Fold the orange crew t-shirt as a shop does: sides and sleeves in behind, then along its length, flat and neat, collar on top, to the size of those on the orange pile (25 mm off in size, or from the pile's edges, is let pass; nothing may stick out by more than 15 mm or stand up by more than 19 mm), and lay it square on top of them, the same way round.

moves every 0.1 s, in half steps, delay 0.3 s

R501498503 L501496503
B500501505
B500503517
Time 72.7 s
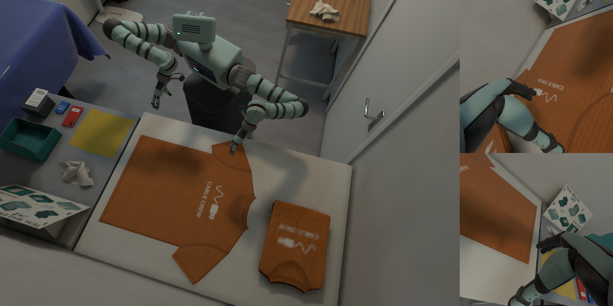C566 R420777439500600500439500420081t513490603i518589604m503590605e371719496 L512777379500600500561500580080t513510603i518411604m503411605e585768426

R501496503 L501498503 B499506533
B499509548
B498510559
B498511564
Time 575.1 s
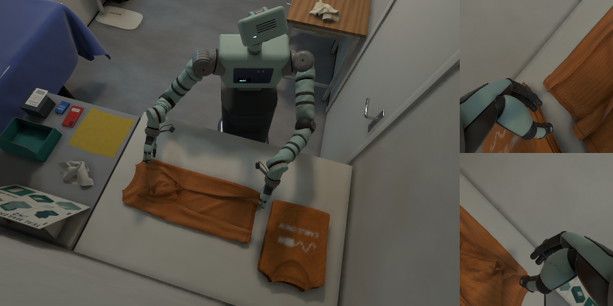C566 R412786365490594467472465411031t513518604i518561605m504561605e418800457 L540796321501600500530500595031t513483605i518439605m503439605e590770401

R467496550502510501500 L451498513500510500500 B507499522
R467494550500510500500 L454496515499508502500 B507499521
R466498547500508500500 L455496514499508502500 B506500520
R470498545502508501500 L458496513500508500500 B506500519
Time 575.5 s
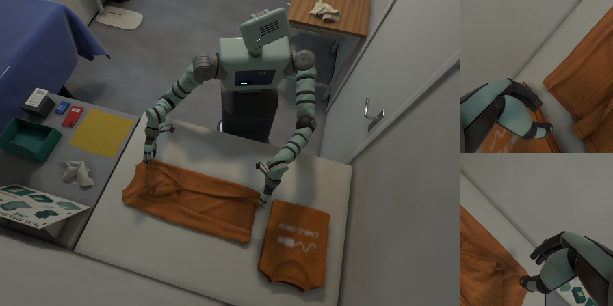C566 R412786365490594467472465410031t513518604i518561605m504561605e419802455 L540796321501600500530500595031t513483605i518439605m503439605e590768402

R472494544502508501500 L462496515500508500500 B506500518
R474496541500506500500 L462496510500506500500 B506500517
R474498538500506500500 L465496510500506500500 B505500516
R476496534500506500500e503504523 L468498512499506502500 B504500515
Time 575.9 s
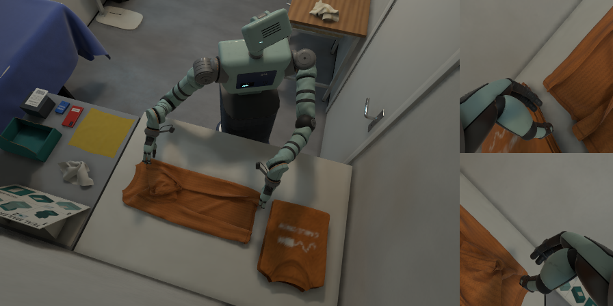C566 R412786365490594467472466410031t513518604i518561605m504561605e420802455 L540796321500600500530500595031t513483605i518439605m503439605e590767403

R479496532500506500500e503504518 L471496511499506502500 B504500514
R482496531500506500500e501502519 L473496510500504500500 B504500512
R485498526e500502516 L477496508500504500500 B504500510
R485496522500504500500 L482496508500504500500 B503500509
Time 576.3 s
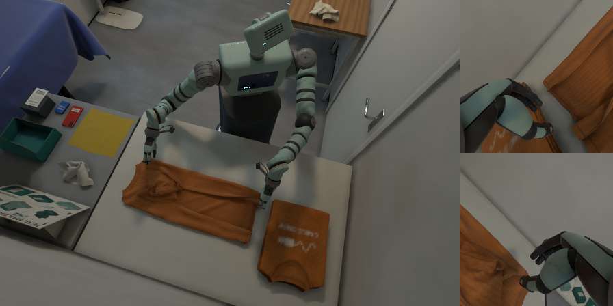C566 R412786365490594467472466410031t513518604i518561605m504561605e421803454 L540796321500600500530500595031t513483605i518439605m503439605e589766403

R487496518 L484496507 B502500508
R490496517 L487496506500502500500 B502500507
R495496513500502500500 L492496507 B502500505
R498496508 L495496504499502502500
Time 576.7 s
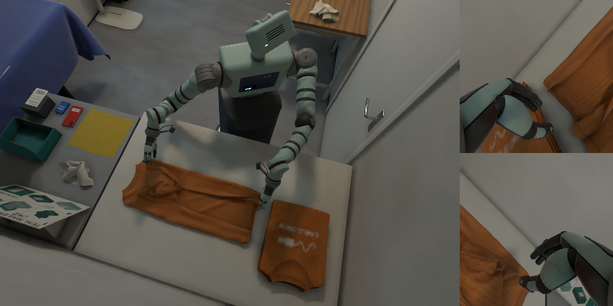C566 R413786365490594467472466410031t513518604i518561605m504561605e423803453 L540796321500600500530500595031t513483605i518439605m503439605e589766403

R500496504 B500500501
R500496504
hold
hold
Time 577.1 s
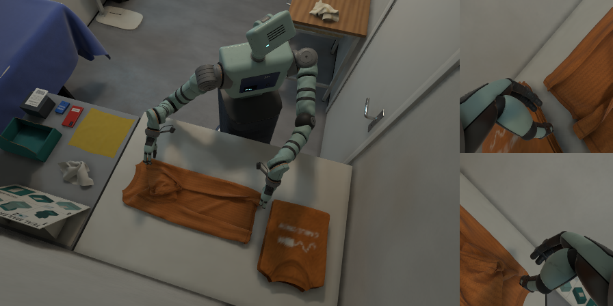C566 R413786364490594467472466410031t513518604i518561605m504561605e423803453 L541796321500600500530500595031t513483605i518439605m503439605e589765404

hold
Re512510486
Re547538451
R501494503e580556412
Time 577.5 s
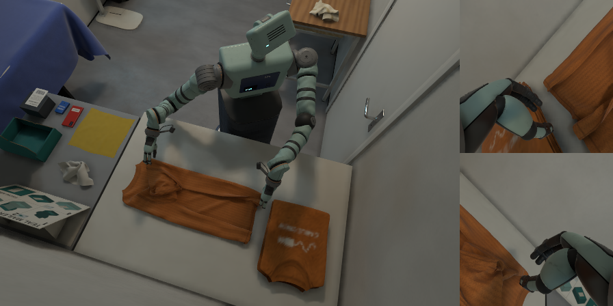C566 R413786365490594467472466410031t513518604i518561605m504561605e423803453 L541796321500600500530500595031t513483605i518439605m503439605e589765404

Re596550394
Re602532386
Re604512382
Re603492381
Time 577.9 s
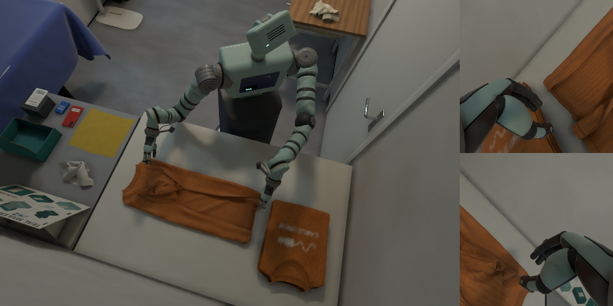C566 R412786365490594467472466410031t513518604i518561605m504561605e433810443 L541796321500600500530500595031t513483605i518439605m503439605e589765404

Re600472382
Re596454385
Re587438393
Re575428405
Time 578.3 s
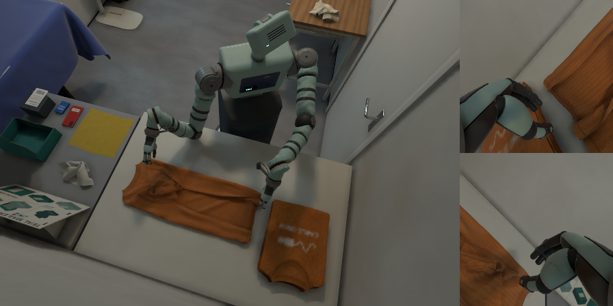C566 R413786365491594466472465410031t513518604i518561605m504561605e455814419 L541796321500600500530500595031t513483605i518439605m503439605e589765404

Re564420417
R502496504e552416429
Re544416440
Re535416451
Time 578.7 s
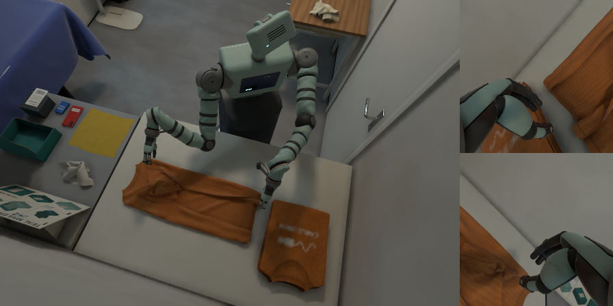C566 R413786364491594466472465410031t513518604i518561605m504561605e473801396 L541796321500600500530500595031t513483605i518439605m503439605e589765404

Re523438467
hold
hold
R501494503
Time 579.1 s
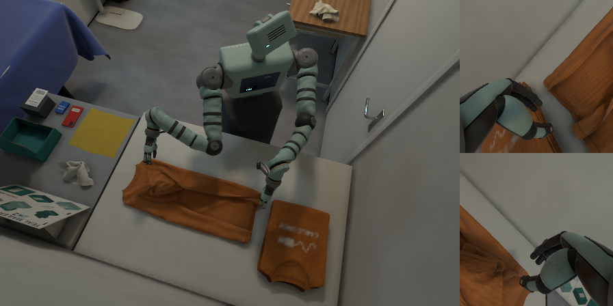C566 R413786365491594466472465410031t513518604i518561605m504561605e483781381 L541796321500600500530500595031t513483605i518439605m503439605e589765404

hold
R502498504 L502498504
R503508502e504512498 L502510504e494518499
R502524501502500501500e503522488 L501530503e491546495
R500540500e500532479 L502546501502500501500e492566493
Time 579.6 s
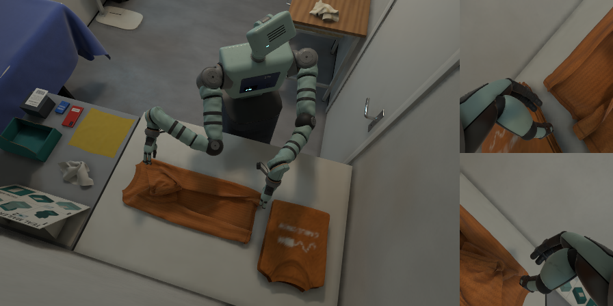C566 R413786365490594467472466410031t513518604i518561605m504561605e484778379 L541796321500600500530500595031t513483605i518439605m503439605e589765404

R501548498e500534477 L503552499e492574493
R502544501e499526474 L502544501e495572493
R501536505e496516470 L501536505e496566491
R501526505e496504467 L500524507e494562490
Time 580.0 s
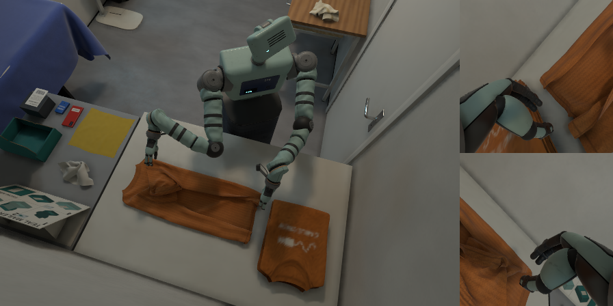C566 R413792365490594468472467410031t513518604i518561605m504561605e484782377 L541803321499600501530499595031t513483605i518439605m503439605e588775403

R501514505498500499500e492488466 L500510507498500499500e491554488
R500500504e494482478 L500496504e490528494
R500492504
hold
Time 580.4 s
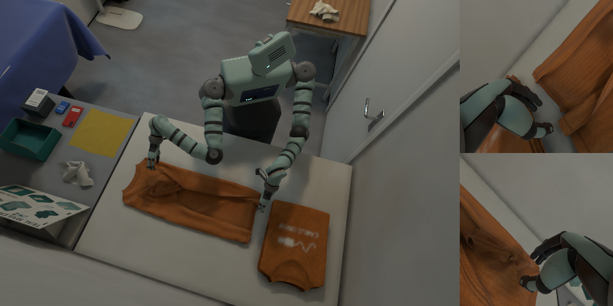C566 R413802364490594468472466410031t513518604i518561605m504561605e483785370 L541812321499600501530499595031t513483605i518439605m503439605e587791402

hold
hold
L503498502498500499500
L503488499493498500500e511494497
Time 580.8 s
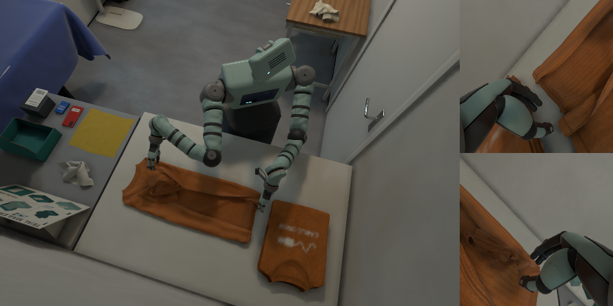C566 R413802365490594467472466410031t513518604i518561605m504561605e482781367 L540812321500600500530500595031t513483605i518439605m503439605e586795401

L500472500486496501500e527488493
L493462508480496502500e547482490
L488474521479498504500e563478490
L486500536483502506500e575476494
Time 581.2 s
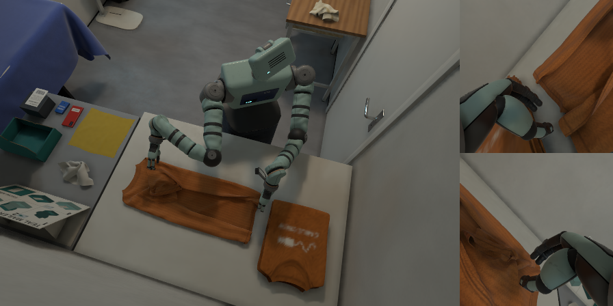C566 R413802364490594468472466410031t513518604i518561605m504561605e482781367 L541811321500600498530502596031t513483605i518439605m503439605e587794401

L489530551493504505500e575474497
L499550557502504504500e566476501
L508552551508504502500e551480504
L509532533508502502500e530486504
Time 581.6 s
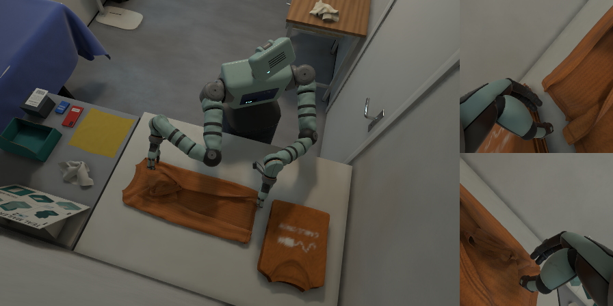C566 R413802365490594467472466410031t513518604i518561605m504561605e482781367 L538807324498598483528517594031t513483605i518439605m503439605e601790399

L505512515
hold
hold
hold
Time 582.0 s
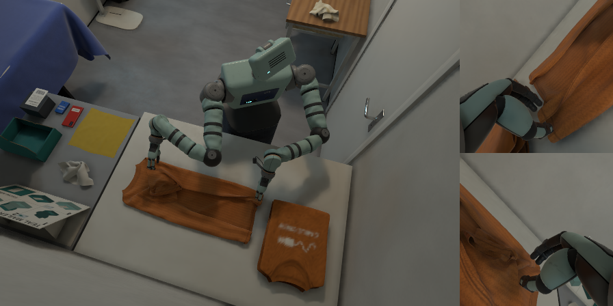C566 R413802365490594467472466410031t513518604i518561605m504561605e482781367 L538817334496599485530516594031t513483605i518439605m503439605e612786400

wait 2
L503496502
hold
L503498502
hold
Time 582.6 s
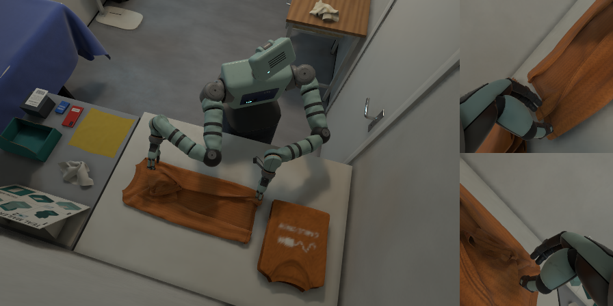C566 R413802365490594467472466410031t513518604i518561605m504561605e482781367 L539818334496599486530515594031t513483605i518439605m503439605e612786400

hold
R502498501500498500500i500499500 Lt500499500m500501500
R506504497502492501500t500505500i500494500m500494500 Lt500493500i500506500m500507500
R509508492504486500500t500511500i500488500m500489500 Lt500488500i500512500m500512500
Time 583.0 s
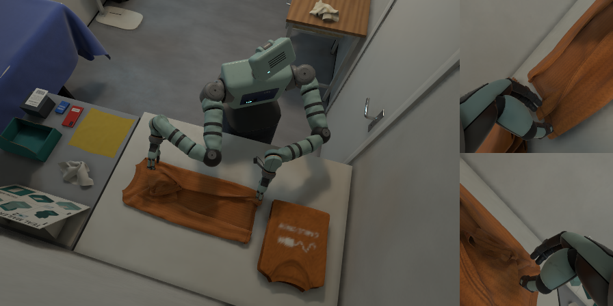C566 R413802365490594467472466410031t513518604i518561605m504561605e482781367 L539818334495599486530515594031t513483605i518439605m503439605e612786400

R510510490507482500500t500511500m500489500 Lt500493500i500508500m500506500
R511512488507482500500t500506500i500494500m500495500 Lt500493498i500504499m500502499
R513512489507482500500t500503500i500497500m500497500 Lt500499500i500502500m500503500
R513512489507482500500t500500499i500498500m500499500 Lt500498499m500502499
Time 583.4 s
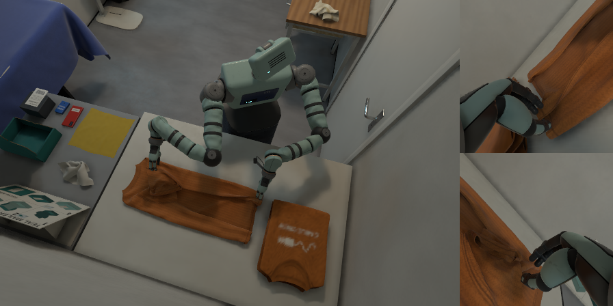C566 R414804363493595469479468407017t513524604i518553606m504554605e482781367 L539818334496599486530515594016t513475605i518446606m503447606e612786400

R511512488507482500500t501507498i500493498m500497499 L501496503t501492497i500507498m500504498
R511512488507482500500t500501500i500499499m499500500 Lt500500501i500502500m500502500
R511510488506482501500t500506499i500496498m500498499e503492499 Lt500499500i500502499m500501500
R511510488506482501500t501512496i499493497m500496498e504486498 Lt500493498i500505498m500502499
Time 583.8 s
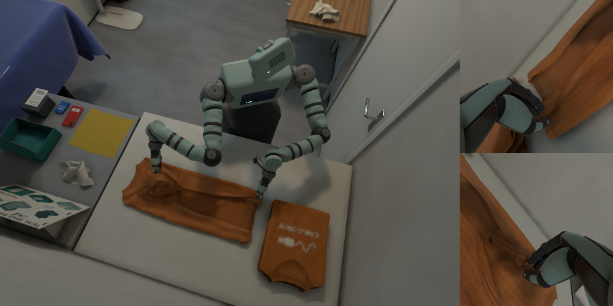C566 R417808360497597474492474404008t513528604i518548606m504549605e482780367 L539818334496599486530515594009t513472604i518450605m503450605e612786400

R510512490507482500500t500498501i500502501m500500501e504490498 Lt500501500i500499500m500499500
R511512488507482500500t500502499i500499500m500499500e503494499 Lt500494498i500503499m500502499
R511510488507482500500t500495502i500505501m500502501e503496499 Lt500504502i500496502m500500501
R510512490507482500500e504504500 L501498503t500498500i500501500
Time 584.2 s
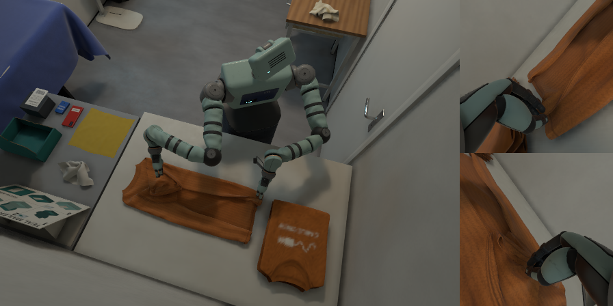C566 R419811357500598479506479402000t513535602i517544604m504546604e482778367 L539818334495599486530515594000t513466603i518455603m503452604e612786400

R508518493e505518503 L501508503t501491497i499505498m500502499
R505524496 L501518503t500503501i500498501m500499501
R502526497 L502520501m500499501
R503526495 L500520500
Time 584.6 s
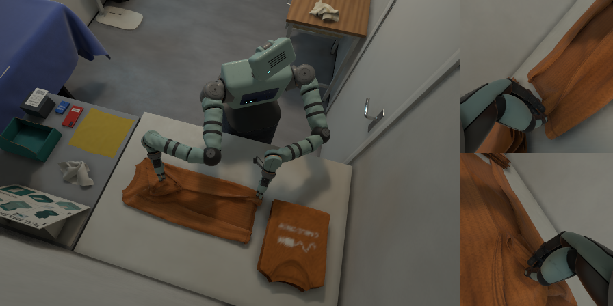C566 R421815354503599485519485403004t513531604i517548605m504548605e482776366 L539818334495599486530515594001t513467603i518454604m503452605e612786400

R504528498 L500522500i500499500
R502524497 L502520501
R501512498 L501510503
R502502501
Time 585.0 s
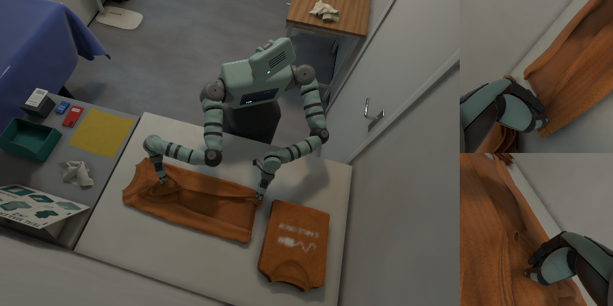C566 R422822353503599485519485403005t513530604i517549605m504548605e483782368 L539824334495599486530515594005t513469604i518451606m503451605e612789400

hold
hold
hold
hold
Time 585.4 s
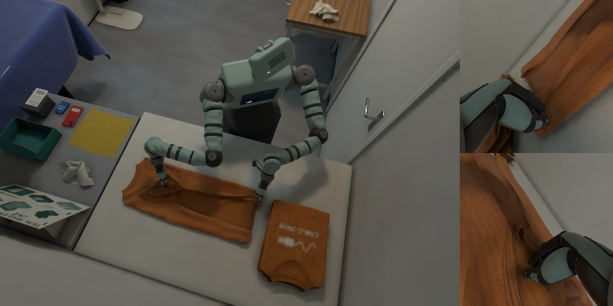C566 R422825352503599485519485403006t513530604i517549605m504548605e483785368 L539826334496599486530515594006t513470604i517452605m503451605e611791401

R501498503 L502498501
L502500501
R501500503
hold
R502500501 L501498503
R502500501
R502500501 L501500503
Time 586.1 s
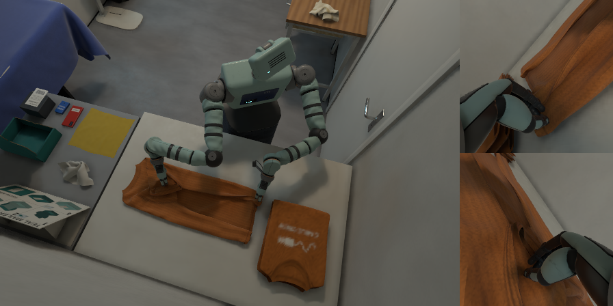C566 R422825352503599485519485403006t513530604i517549605m504548605e483786369 L539826334495599486530515594006t513470604i517452605m503451605e611791401

R502500501
hold
hold
L502498501
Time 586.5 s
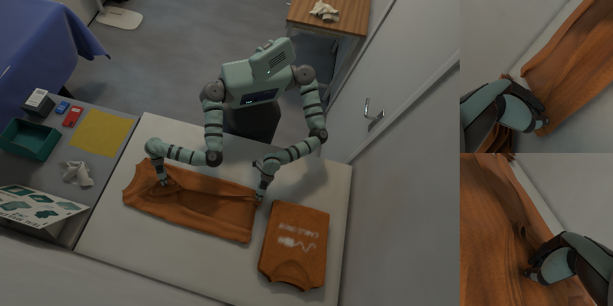C566 R422826352503599485519485403005t513530604i517549605m504548605e483787369 L539827334495599486530515594006t513470604i517452605m503451605e611791401

Rt499499500
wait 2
Rt500495500i500504500m500505500 Lt500504500i500496500m500496500
R502498501t500488500i500510500m500511500 L500498500503500499500t500511500i500490500m500490500
R502498497t500480499i500515500m500515500 L499500497505500499500t500519499i500485500m500485500
R502496497t500473498i500517500m500518500 L499500495505500499500t500525498i500482500m500483500
R502498497t501469497i500518500m500518500 L499500495504500498500t500530497i500482500m500482500
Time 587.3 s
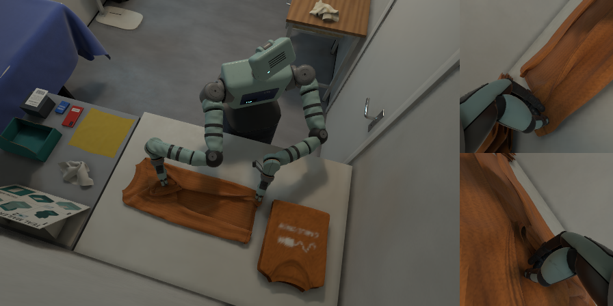C566 R422827352503599485519485403007t512529604i517550605m504549605e484787369 L539827333495599486530515594007t513471604i517451605m503451605e611791401

R502498497502498501500t501467495i500518500m500518500 L500500496504500498500t500533496i500482500m500482500
R502498497t501467493i500518500m500518500 L499500497504500500500t501532494i500483500m500481500
R503500495502500501500t501471490i500518498m500518499 L499500495503500499500t501523494i500486500m500488500
R503498495503500502500t501475485i500517494m500518495 L499498495503500499500t500511496i500493500
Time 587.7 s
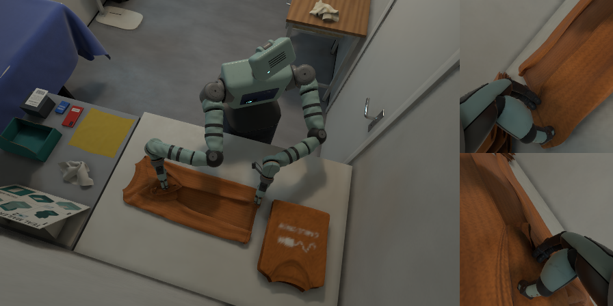C566 R422827351503599485519485403042t513511603i517566605m503566605e484787369 L538827332497599489530511595040t513488604i517435605m503435605e609790400

R502496497503500502500t500482486i500511494m500513495 L499496497t499493502i500509501m500507500
R502496497502500501500t499487489i500506496 L499496497500500500500t499479506i500518501m500511499
R502496497502500501500t498504502 L499498497501500498500t499472507i500520501m500512500
R503498495503500499500t497509506 L499500497t500477506i500514499m500510499
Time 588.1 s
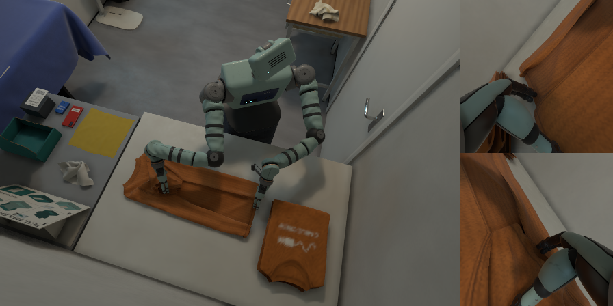C566 R422827349502599488519488403081t515475597i517592603m503591604e485789370 L538828330498600493530507595080t514522598i518413605m503415606e607789399

R503498495503500499500t498510506 L500500496502500501500t500487504i500506499
R503500495502500501500 L500500496t500492501i500504498m500507499
R503500495502500501500 L501504494500500500500t500497500i500500499m500504500
R501498494502500501500 L501502494t500499500i500499500
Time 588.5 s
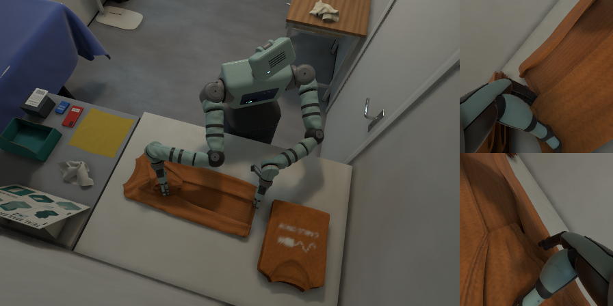C566 R423827348502599490519490402081t514472594i517595602m503598600e485790370 L537828330498600494530506595062t513504604i518432606m503426605e605788399

R501498494t500502500 L499502495t500500499
R503498495502500501500 L499502495500500500500i500498500
R503498495t501502500 L500500496t500500499i500492500m500496500
R503498495 L500500496i500484500m500485500
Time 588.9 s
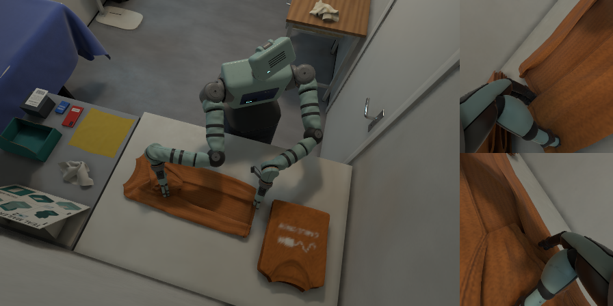C566 R423827346502600492519492402081t512479598i517595602m503598600e486791371 L537828328498600496530504595052t513500606i517437605m503434605e603787398

R502496497500500500500 L500500496t500505500i500481501m500482501
R502498497 L499500497t500505500m500485500
R503498495 L499500497t500504500i500493500
R503498495502500501500 L502502497500500500500t500503499
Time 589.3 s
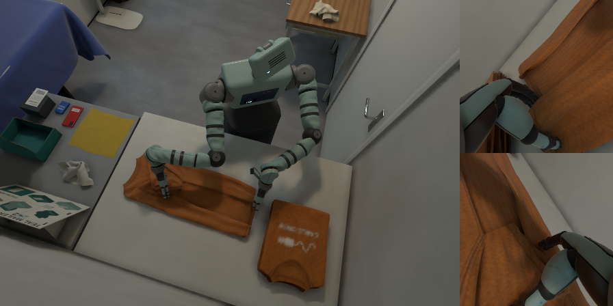C566 R423828345501600493519493402081t513481598i517595602m503598600e486792371 L536828327499600497530504595061t513503604i518428605m503429605e602787398

R502498497 L500502496
R502498497t499500500 L499500497
R503498495 Lt500498500
R503498495500500500500 L500500500
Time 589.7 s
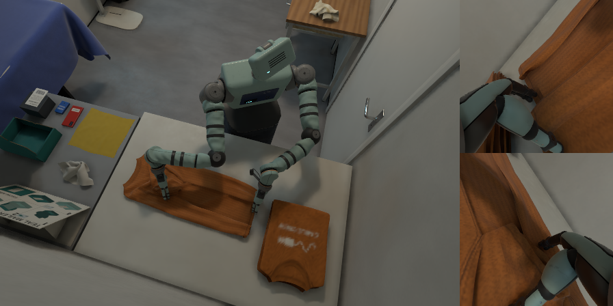C566 R423828344501600494519494402081t513482598i517595602m503598600e487793371 L536828325499600497530503595080t513508604i518415605m503414605e600786398

R503498495 Lt500496501
R502498497t501500501 L502498501t500495501
R502498497500500500500t502500501i500502498 Lt500495501
R503498495t503500501i500502498 Lt500495501
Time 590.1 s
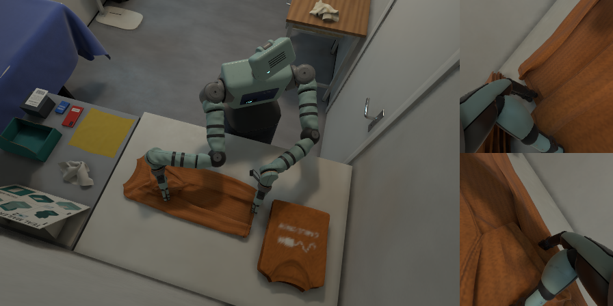C566 R424828342501600495519495402081t513481598i517595602m503598600e487793371 L535828325499600497530503595080t513511603i518416606m503414605e599786397

R503498495i501502498 Lt500495500
R502498497i501503497
R502500497500500500500i501503497 Lt500496500
R502500497t500501500i500503497
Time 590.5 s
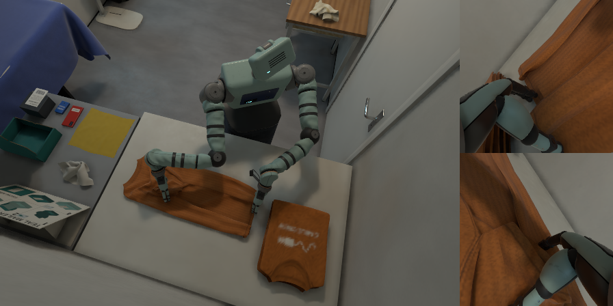C566 R424828341501600495520495402081t514480599i517595602m503598600e487793372 L535828324499600497530503595079t513507604i518416606m503414605e599786397

R502498497t499502500i500503497 Lt500498501
Rt498502500i500503497
Ri500503497
Rt498501500i500503497 Lt501498500
